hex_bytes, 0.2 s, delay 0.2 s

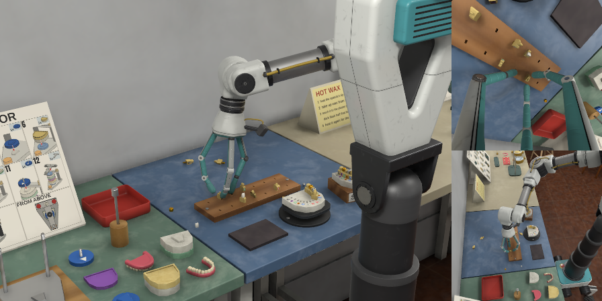R -19 833 1579, -13 98 -14, -73 -19 -66, 34, tips 0 -31 202, 17 10 199, -17 10 199. Base. Camera 869, 0 42 91, 100 1 0

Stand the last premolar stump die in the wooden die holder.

8007FE805827802801CFD8008377ED800800800800800800800800800
